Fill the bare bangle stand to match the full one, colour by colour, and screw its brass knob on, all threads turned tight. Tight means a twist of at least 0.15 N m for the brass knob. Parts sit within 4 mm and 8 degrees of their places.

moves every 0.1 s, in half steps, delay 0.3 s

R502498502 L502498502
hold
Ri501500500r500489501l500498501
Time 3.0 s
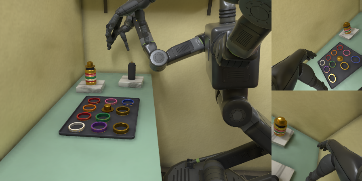C521 R476553561500600500402500520096t515488623i521606624m504606625r487607622l472604602e531561519 L496523423500600500598500480096t515512623i521394624m504394625r487393622l472396602e565492355

Ri502500500m501500500r500458494l502476507
Rm502500500r502437467l506446496
Rm502500500r503451448l507440468
Ri501500500l505463455
Rl501490466
hold
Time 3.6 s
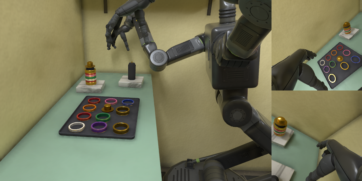C521 R476553561500600500402500520096t515488623i523605624m505606625r488560612l474575609e531561519 L496523423500600500598500480096t515512623i521394624m504394625r487393622l472396602e565492355

Rr500500498l500502495
Rr500501496l501501497e501508510
Rr500501496e502518528
Rr500500498l500500499e505526542
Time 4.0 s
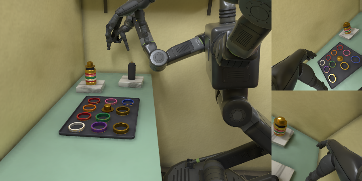C521 R476553561500600500402500520096t515488623i524605624m506606625r490539570l478538563e531561519 L496523423500600500598500480096t515512623i521394624m504394625r487393622l472396602e565492355

Rr500500499e505524540
hold
hold
hold
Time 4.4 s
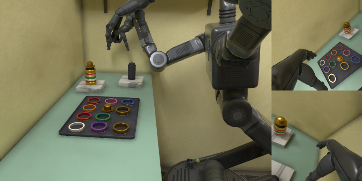C521 R476553561500600500402500520096t515488623i524605624m506606625r490540567l479539560e532564523 L496523423500600500598500480096t515512623i521394624m504394625r487393622l472396602e565492355

B500501501
B498507505
B496517513
L504498496 B493529523
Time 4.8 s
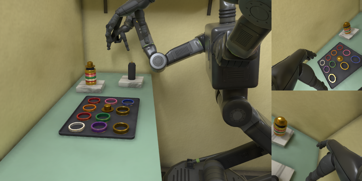C521 R476553561500600500402500520096t515488623i524605624m506606625r490540566l479539560e532565526 L496523423500600500598500480096t515512623i521394624m504394625r487393622l472396602e565492355

B490540532
B487550538
B485556543
B483560547
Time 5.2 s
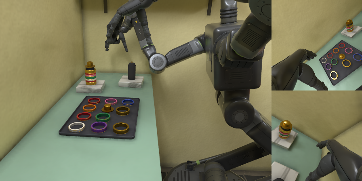C521 R473554552500600499401500517096t515488623i524605624m506606625r490540566l479539560e531565518 L498522414500600499599500483096t515512623i521394624m504394625r487393622l472396602e569492348

B483561548
R504498502 B483560547
B484558546
B486553542
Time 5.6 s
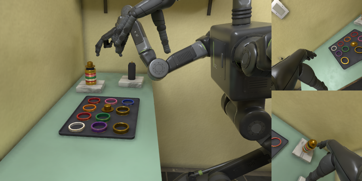C521 R467553511500600500400500505096t515488623i524605624m506606625r490540566l479539560e528565485 L508523377500600500600500495096t515512623i521394624m504394625r487393622l472396602e587492321

B489545535
B491536528
B494524519
B497512510
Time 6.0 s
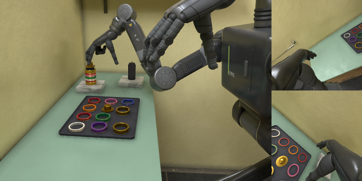C521 R466553467500600500400500492096t515488623i524605624m506606625r490540566l479539560e530565450 L524523340500600501600500508096t515512623i521394624m504394625r487393622l472396602e609492295

hold
hold
hold
hold
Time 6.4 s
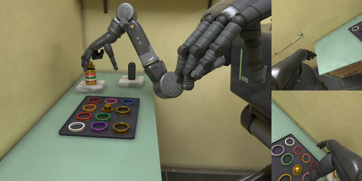C521 R468553447500600501401500486096t515488623i524605624m506606625r490540566l479539560e532565435 L533523324500600501599500514096t515512623i521394624m504394625r487393622l472396602e620491285

hold
hold
hold
hold
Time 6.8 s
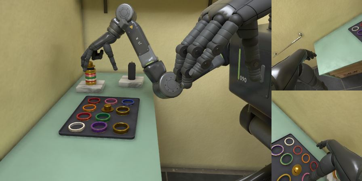C521 R467554448500600500401500486096t515488623i524605624m506606625r490540566l479539560e532565434 L533523325500600500599500514096t515512623i521394624m504394625r487393622l472396602e621492284

hold
hold
hold
R502498504502500500500
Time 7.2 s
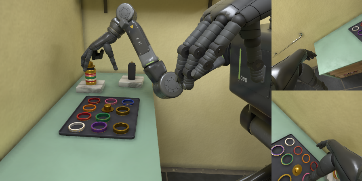C521 R467553448500600500401500486096t515488623i524605624m506606625r490540566l479539560e532565434 L533523325500600500599500514096t515512623i521394624m504394625r487393622l472396602e621492284

R502496506504500502500
R499494512508502503500
R499490516514504503500
R497488520518504503500
R496486522522504506500e495508518
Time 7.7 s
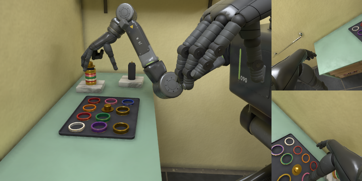C521 R467553448500600501401500486096t515488623i524605624m506606625r490540566l479539560e532566434 L533523325500600500599500514096t515512623i521394624m504394625r487393622l472396602e621492284

R496484526525506508500e494510524
R498482530531508508500e496512526
R498478534535508509500e496508526
R498476534541508509500e496510530
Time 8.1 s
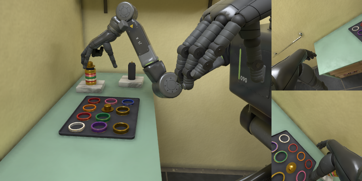C521 R466551452498599513401499489096t515488623i524605624m506606625r490540566l479539560e531566437 L533523325500600500599500514096t515512623i521394624m504394625r487393622l472396602e621492284

R498472534545508509500e494512534
R500468534549508510500e493512536
R502464532553508510500e495512538
R504460528557508510500e497512542
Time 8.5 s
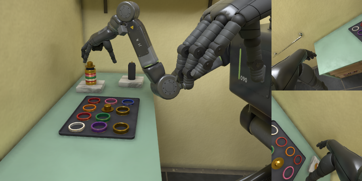C521 R465547459493593536400495494096t515488623i524605624m506606625r490540566l479539560e531568442 L533523325500600500599500514096t515512623i521394624m504394625r487393622l472396602e621492284

R506458523563508511500e499514546
R505456518567508511500e498516550
R503450512575506512500e500516554
R500446504588502508500e504518560
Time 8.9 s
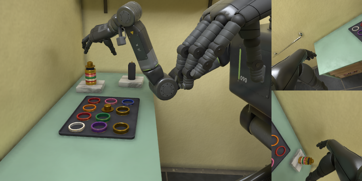C521 R465540466490573568401490497096t515488623i524605624m506606625r490540566l479539560e530571450 L533523325500600500599500514096t515512623i521394624m504394625r487393622l472396602e621492284

R495436490606494504500
R484432471622488499500
R475436452627486493500e515518573
R471448436625488487500e517516567
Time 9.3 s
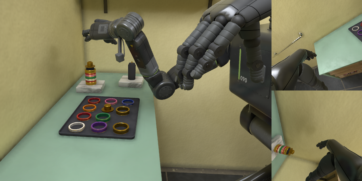C521 R465528469490528596401485494096t515488623i524605624m506606625r490540566l479539560e530574460 L533523325500600500599500514096t515512623i521394624m504394625r487393622l472396602e621492284

R474462422621490485500e518514561
R476476412621492487500e518510561
R483490404621494493500e518508561
R489504401621496497500e518502561
